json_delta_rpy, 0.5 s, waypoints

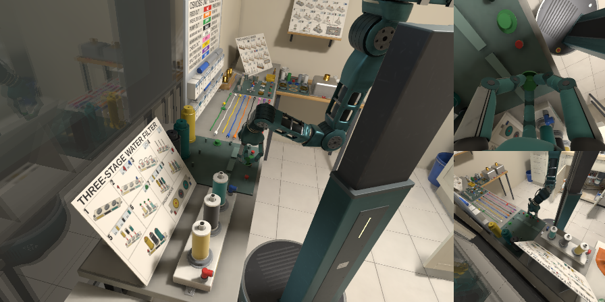R 205 270 79, 0 0 -100, -100 2 0, 16, tips 0 -15 150, 14 8 150, -14 8 150. Base. Camera -564 664 697, 77 -30 -56, -31 -95 9

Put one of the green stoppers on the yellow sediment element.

{"arm": {"position": {"x": -95.1, "y": 76.6, "z": 100.8}, "rotation": {"roll": 0.2, "pitch": 0.2, "yaw": 26.7}, "grip": 0.30, "thumb": {"thumb_x": 0.0, "thumb_y": 38.1, "thumb_z": -31.2}, "index": {"index_x": -44.0, "index_y": -25.0, "index_z": -49.0}, "middle": {"middle_x": 43.6, "middle_y": -25.8, "middle_z": -50.2}}, "base": {"forward": 0.3, "left": 0.0, "turn_left": 0.0}}
